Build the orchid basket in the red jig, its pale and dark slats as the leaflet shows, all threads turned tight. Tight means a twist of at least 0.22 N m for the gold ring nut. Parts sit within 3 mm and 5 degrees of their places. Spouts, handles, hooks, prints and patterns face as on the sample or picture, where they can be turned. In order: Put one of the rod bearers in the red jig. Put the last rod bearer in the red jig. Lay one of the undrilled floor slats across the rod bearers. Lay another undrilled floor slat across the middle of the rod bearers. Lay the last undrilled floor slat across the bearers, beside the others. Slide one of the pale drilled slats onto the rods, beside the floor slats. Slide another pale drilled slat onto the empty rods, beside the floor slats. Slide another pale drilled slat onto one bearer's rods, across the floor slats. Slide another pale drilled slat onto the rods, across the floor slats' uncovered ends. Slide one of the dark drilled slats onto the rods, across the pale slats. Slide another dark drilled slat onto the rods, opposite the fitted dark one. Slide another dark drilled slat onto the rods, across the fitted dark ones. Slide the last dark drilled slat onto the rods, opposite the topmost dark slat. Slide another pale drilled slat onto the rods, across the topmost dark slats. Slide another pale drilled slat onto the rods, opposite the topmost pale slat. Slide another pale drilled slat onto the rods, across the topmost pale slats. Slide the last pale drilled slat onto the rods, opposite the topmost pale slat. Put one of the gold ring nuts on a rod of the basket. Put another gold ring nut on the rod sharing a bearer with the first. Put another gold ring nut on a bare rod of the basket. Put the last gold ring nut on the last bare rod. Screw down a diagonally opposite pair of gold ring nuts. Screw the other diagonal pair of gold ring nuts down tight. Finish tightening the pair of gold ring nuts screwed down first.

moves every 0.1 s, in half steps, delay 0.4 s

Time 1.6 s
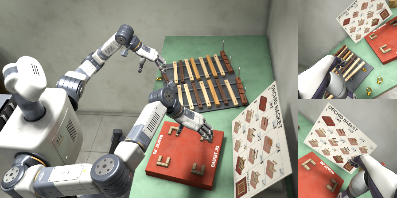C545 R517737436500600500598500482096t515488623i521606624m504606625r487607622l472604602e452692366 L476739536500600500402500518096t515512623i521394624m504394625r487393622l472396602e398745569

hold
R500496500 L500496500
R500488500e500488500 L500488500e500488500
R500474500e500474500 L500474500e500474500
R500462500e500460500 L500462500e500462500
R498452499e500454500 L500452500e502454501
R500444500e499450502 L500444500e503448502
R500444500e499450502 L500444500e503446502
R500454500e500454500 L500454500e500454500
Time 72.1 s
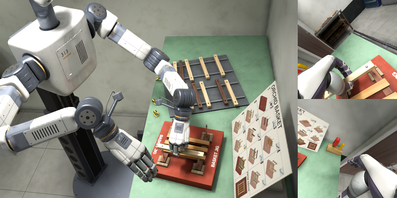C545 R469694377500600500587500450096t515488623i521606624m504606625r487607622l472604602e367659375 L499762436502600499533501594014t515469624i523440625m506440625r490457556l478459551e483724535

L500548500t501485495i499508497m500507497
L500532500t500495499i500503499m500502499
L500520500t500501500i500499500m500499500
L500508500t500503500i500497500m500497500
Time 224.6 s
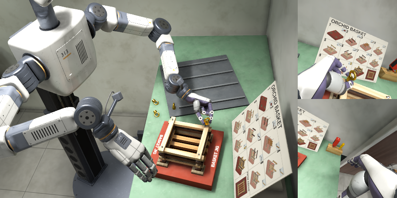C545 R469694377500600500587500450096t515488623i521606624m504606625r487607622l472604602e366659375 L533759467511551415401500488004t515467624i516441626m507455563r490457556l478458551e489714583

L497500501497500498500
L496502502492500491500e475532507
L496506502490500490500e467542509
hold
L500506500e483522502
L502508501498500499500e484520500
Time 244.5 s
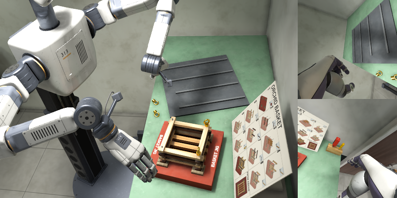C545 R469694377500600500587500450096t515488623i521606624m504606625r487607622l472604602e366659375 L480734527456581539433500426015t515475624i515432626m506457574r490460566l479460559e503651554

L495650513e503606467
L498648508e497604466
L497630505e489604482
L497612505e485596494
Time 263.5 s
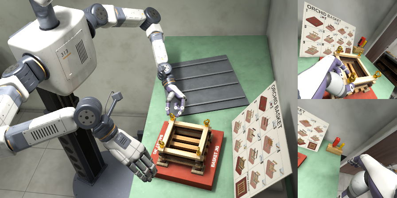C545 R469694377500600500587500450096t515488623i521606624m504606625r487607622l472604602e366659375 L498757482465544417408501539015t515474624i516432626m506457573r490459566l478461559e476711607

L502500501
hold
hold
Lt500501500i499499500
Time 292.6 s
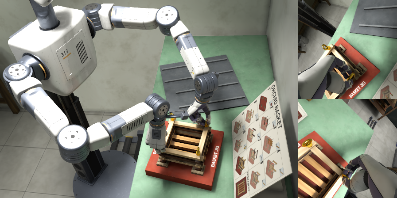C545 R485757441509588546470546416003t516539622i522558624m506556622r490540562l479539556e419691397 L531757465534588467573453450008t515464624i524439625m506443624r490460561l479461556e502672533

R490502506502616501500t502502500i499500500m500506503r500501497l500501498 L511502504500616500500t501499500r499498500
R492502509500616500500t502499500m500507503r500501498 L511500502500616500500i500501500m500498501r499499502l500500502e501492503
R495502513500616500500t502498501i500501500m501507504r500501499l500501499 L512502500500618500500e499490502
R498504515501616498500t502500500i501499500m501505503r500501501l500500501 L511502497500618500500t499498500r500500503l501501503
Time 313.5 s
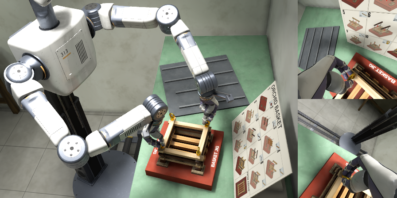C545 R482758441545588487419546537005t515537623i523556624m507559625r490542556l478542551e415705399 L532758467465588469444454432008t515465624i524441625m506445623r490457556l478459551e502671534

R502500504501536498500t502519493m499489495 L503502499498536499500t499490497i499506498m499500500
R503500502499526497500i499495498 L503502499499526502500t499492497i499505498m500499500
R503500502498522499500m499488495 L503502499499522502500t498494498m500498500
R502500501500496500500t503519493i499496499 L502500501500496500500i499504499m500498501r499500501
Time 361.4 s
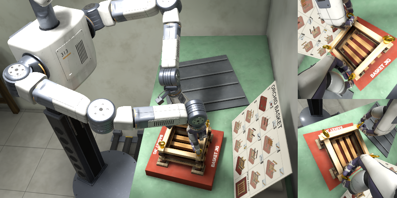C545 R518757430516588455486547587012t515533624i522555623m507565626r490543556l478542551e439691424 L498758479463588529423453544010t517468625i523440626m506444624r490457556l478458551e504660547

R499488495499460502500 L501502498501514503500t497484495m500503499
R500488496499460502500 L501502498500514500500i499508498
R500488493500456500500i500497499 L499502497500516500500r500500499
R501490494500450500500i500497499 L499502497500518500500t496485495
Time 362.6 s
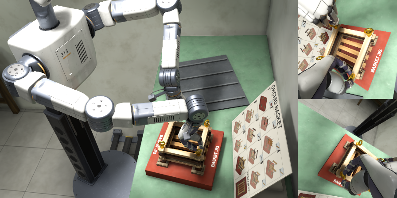C545 R519750428546588490417547531015t514531624i523559624m507564626r490542559l478541554e439686422 L498758478476588541443453567008t515466624i524440625m506446623r490457556l478458551e504661547

R512500495499384502500i500501500 Lm500499501
R513502498499386502500r500499501 Lt499490497i499505499
R514500499500386500500r500499501 Lt498489496i499505498
R513500501500386500500 Lt498488496
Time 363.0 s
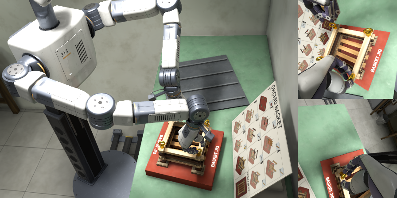C545 R520750428541588524418547467018t515530625i523562626m507564626r490541564l478539558e440684424 L498758478476588540443453568008t515466625i523440625m506446623r490457556l478458551e504661547

R510504503500410500500
R507510504500442500500 Lt499487496i499506498m500501499
R505514503500464500500 Lt499486496i499507498m500502499
R503514502500474500500
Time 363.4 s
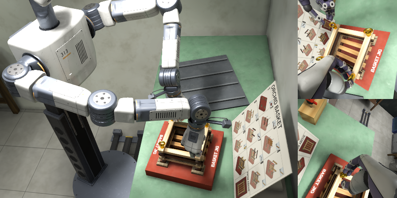C545 R521750428512588545464546419018t515530625i523563626m507564626r490540566l479539559e442683426 L498758478476588540443453568008t515466624i524440625m506446624r490457556l478458551e504661547

R503514502500476500500
R503514502500474500500 Lt499487496
R503514502500474500500 Lt499488496i499506498m500499500
R503514499500482500500 Lt499490497
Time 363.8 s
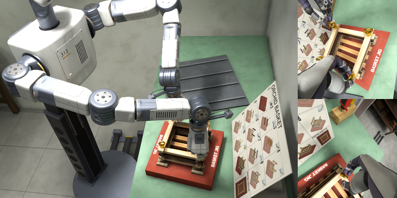C545 R521752429494588546498546411018t515530625i523563626m507564626r490540566l479539559e442683427 L498758478476588541443453567007t515466624i524440625m506447623r490457556l478458551e504661547

R501514498500494500500 Lm500498501
R501514498500504500500
R500514500500508500500
R500512500500510500500
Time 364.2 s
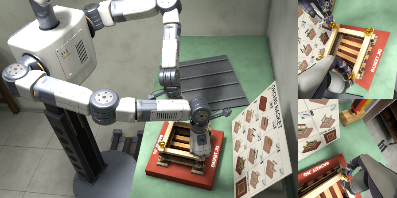C545 R521754429486588545513547412018t515530625i523563626m507564626r490540566l479539559e442685429 L498758478476588540443453567007t515466624i524440625m506447623r490457556l478458551e504661547

R500510500
hold
hold
hold
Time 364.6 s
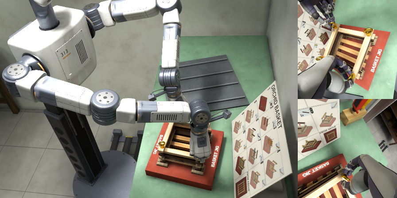C545 R521757429487588545511547412018t515530625i523563626m507564626r490540566l479539559e443686430 L498758478476588541443453567008t515466625i524440625m506445624r490457556l478458551e504661547

R501500498500508500500t500504500i500496500m500496500 L502502501500494500500t499494498i499503499
R499500497500532500500t501514496i499493498m499493497r500500499l500500499 L501502503500478500500t500498500i500501500e499496497
R498500496500552500500t500504499i500497499m500497499r500500501l500500501 L502500504500460500500t500502500i500498500m500498500
R497500498500558500500t501507498i500498499m500496498r500500499l500500499 L501496505500450500500t500504500i500496500m500496500
R495500497500554500500t502508498i500499500m500494498r500501498l501501498 L501492505500448500500i500495500m500496500
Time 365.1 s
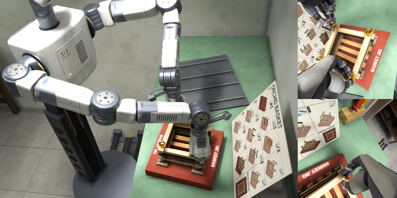C545 R521758429488588545510547412018t515530625i523563626m507564626r490540566l479539559e443687430 L498758478476588541443453567008t515466625i524440625m506445624r490457556l478458551e504661547

R494500499500548500500t503510497r500500497 L501488505499452502500t500503500i500499500m500495501r500501502l500501501
R496500500500538500500t504512497i500498500m499493498r500500497l500501498 L501486503502456501500t500501500m500496501r500503503l500500503e499490502
R497500501502530501500t504513496i500497499m499492497r500500498 L501486503502458501500i500501500m500497501r500501505l500501504e498488499
R497502501502526501500t504513496m499491497r500501498l500500499 L501488503500460500500m500498501r500501503e498488499
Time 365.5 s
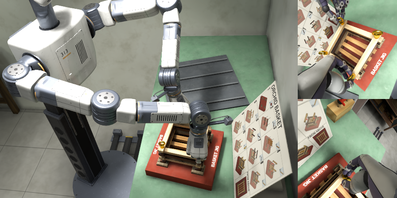C545 R521758428501588547485546413013t513533624i523558624m507563625r490540566l478539559e443687430 L498758479468588534429453553011t515468625i524439625m506444624r490457556l478458551e504660547

R498502499502524501500t504514496i499498499m499490496l500500499 L500490504500460500500r499499505l501502505e498488503
R497502501500524500500t504515495i499498499m499489496r500501498l501500498 L500488504500460500500r500501505
R497500501500528500500t504516495 L500488504500456500500m500499500r500501505
R496500500501532498500t504517494i500498499m499488495 L498488503500448500500r500500502l500500501
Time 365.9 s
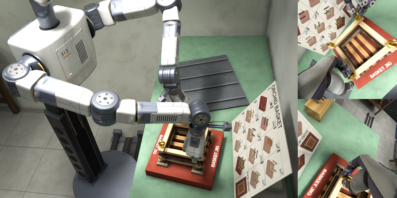C545 R521758428513589545462546420010t513534624i523556624m507563626r490540562l478540556e442687429 L498755479458588523417453529017t515470625i524437625m506438624r490459559l478459554e504658548

R496502500503536499500t504518494r500500499 L497488505502442501500r500500501l500500501
R496502500503538499500t504519493i500498499m500487494r500500499l500501499 L497488505502440501500
R497502501502534501500m500486494r500501498 L497490505500446500500
R497502501500528500500t505521492i500498499l500501498 L498496503500454500500
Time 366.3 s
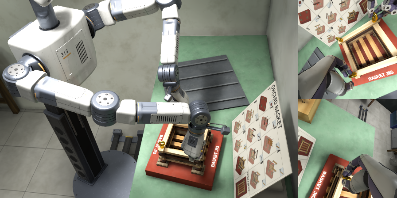C545 R521758428520589541449546427009t514534624i522553623m506563626r490541560l479540555e442687429 L497753480454588510412453505018t515470625i524437625m506437625r490460565l479461559e503656548

R498502499501526498500t505522492i499498500m499485494 L497500501500460500500
R498502499501524498500t506523490i499497499m498484493r499500499 L497502501500464500500
R498502499503524499500 L497500501500464500500e499494495
R500502500503524499500t506524490r500501498l500500499 L496500502500462500500
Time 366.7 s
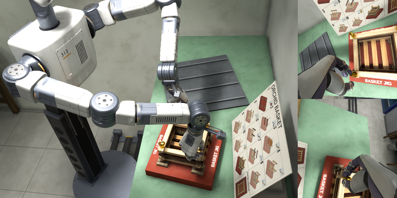C545 R520758428529589536435546440008t513535624i522552622m507563626r490541559l479541554e442687428 L497751480453588494415453475018t515470625i524437625m506437625r490460566l478461559e503655549

R499502502503524499500 L496500502500462500500
R499500502501524498500t506524490i500497499 L496500502502462501500
R499502502501524498500 L497500501502462501500
R500502500501524498500 L498500499500462500500
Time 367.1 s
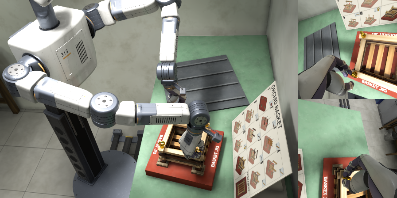C545 R520758427535589530425546453007t513535624i522551622m506563626r490542558l479541552e442687428 L496750480457588480427453451018t515470625i524437625m506437625r490460566l478461559e503655549

R499502502501524498500 L496500500500462500500
R499502502501524498500t506523491i499498499 L496500500500462500500
R500500500500496500500 L503500499500506500500
hold
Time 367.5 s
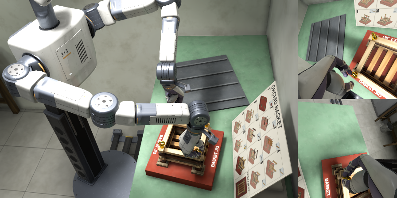C545 R520758428539589525419546463007t514535624i522551622m505563626r490543556l478541551e442688428 L496750480462588471440453435018t515470625i524437625m506437625r490460566l478461559e503655549

R503500499
hold
hold
R500500500501502498500t505522492m500486494 L497500501500496500500
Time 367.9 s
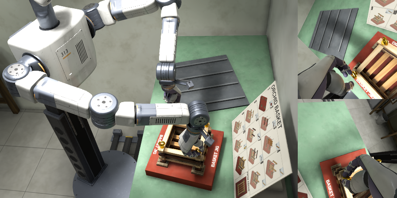C545 R519758428542589520415546474007t514535624i522551622m505563625r490543556l478541551e441688427 L495750479469588464454453424018t515470625i524437625m506437625r490460566l478461559e503655549

R498500499501508498500t504520492i500496498m500489495 L495500501500472500500
R498500499504514498500m500490496 L491500499500444500500
R498502499504518498500t504519493i500497499 L489500498500426500500e499496495
R498502499504522498500 L488500497500420500500
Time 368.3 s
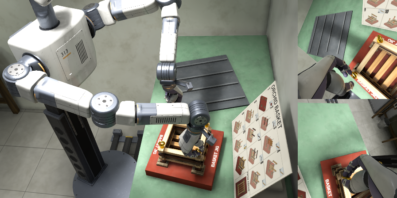C545 R520758428540589521416545470006t515536624i522552622m505561625r490543556l478541551e442688428 L496750480467588466449453428018t515470625i524437625m506437625r490460566l478461559e503655549

R497502501501528498500 L490500497500410500500
R497502501501534498500t505519493i499498499m500490496 L491500495500396500500
R497502501501538498500t505518493 L492500493500388500500
R497500501503538499500i500499500 L491502492500392500500e499498490
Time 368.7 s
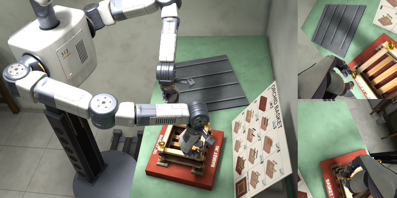C545 R519758428542589520415546475006t514535624i522551622m506561625r490543556l478541551e441688427 L495750479476588459467453418018t515470625i524437625m506437625r490460566l478461559e503656548

R497500501503530499500t506518494 L492506493500418500500e499498490
R499500502501520498500t507520493 L498510496500448500500e500500493
R499502502500514500500 L499512497500468500500
R500500500500512500500 L499512497500474500500
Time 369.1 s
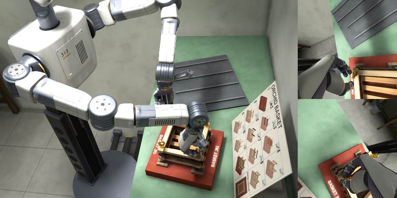C545 R519758428546588511412547494007t513534624i522551622m507561625r490543556l478541551e440688425 L494750478509588454530453417018t515470625i524437625m506437625r490460566l478461559e503656547

R500500500500510500500t507518494m499490497 L499512497500474500500
R498502499501510498500i500501500m499491497 L499512497500476500500
R498502499501512498500 L499512497500476500500
R499502502501514498500t507517495i500502501 L499512497
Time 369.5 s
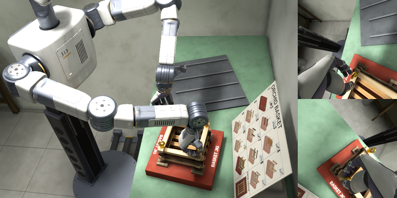C545 R519758428547588504412547508007t513534624i522550622m507562625r490543556l478541551e440688425 L494752478528588462562453437018t515470625i524437625m506437625r490460566l478461559e503656546

R499502502500516500500t508518494 L500512500500498500500
R499502502500516500500 L500514500500506500500
R499502502501518498500 L499514502500508500500
R499502502501520498500t508517494 L499512502500508500500
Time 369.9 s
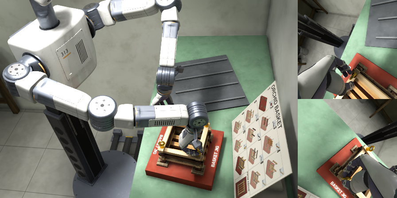C545 R519758428547588501413547514008t513533624i522551622m507562625r490543556l478541551e440689425 L494754477534588467572453448018t515470625i524437625m506437625r490460566l478461559e503657545

R499500502501526498500m499492497 L500508500
R499500502500534500500t507517494m499492497
R498500503500538500500t507519493i500499499m499491496
R500502504500538500500t508520493m499490496
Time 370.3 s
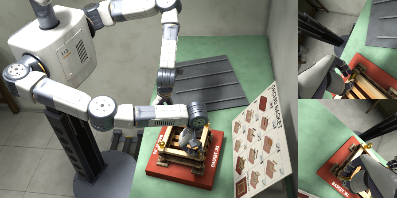C545 R519758428547588496415547523009t513533624i522552623m507562625r490543556l478541551e440689425 L494757478533588467571453448018t515470625i524437625m506437625r490460566l478461559e503659544

R500502504501532498500t508521492i500499499
R499500502501522498500t509523491i500498499m499489496
R499500502501516498500t509525490m498487495
R499500502500514500500i499498499
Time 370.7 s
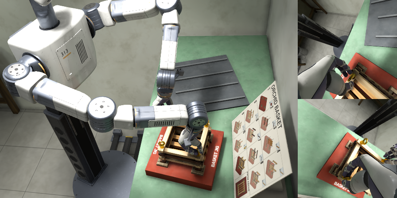C545 R518758428545588487421547539008t513534624i522552623m507562625r490543556l478541551e440689424 L494758478533588466570453446018t515470625i524437625m506437625r490460566l478461559e503659544

R499500502500514500500t510525490
R501500503500514500500
R501500503501514498500
R501500503499514497500
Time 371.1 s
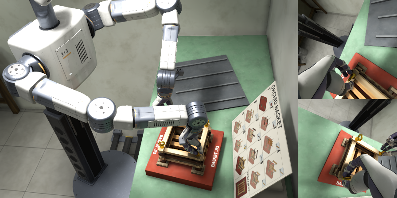C545 R518758428543588480428546552007t513534624i522550622m507562625r490543556l478541551e439689424 L494758477533588466570453446018t515470625i524437625m506437625r490460566l478461559e503659544

R501500503499514497500
R501500503500514500500t510523491m499488496
R501500503500514500500
R501500503501516498500i501500500m499489496
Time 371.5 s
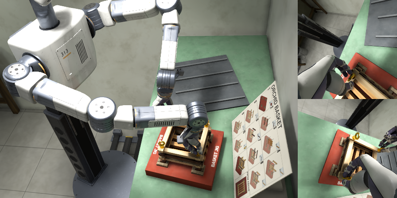C545 R518758428540589477432546557007t513534624i521550621m506562625r490543556l478541551e440689424 L494758478533588466570453446018t515470625i524437625m506437625r490460566l478461559e503659544

R501502503499516497500t511522492
R501502503499514497500i500501501
R501502503500514500500t510521492
R501500503500514500500
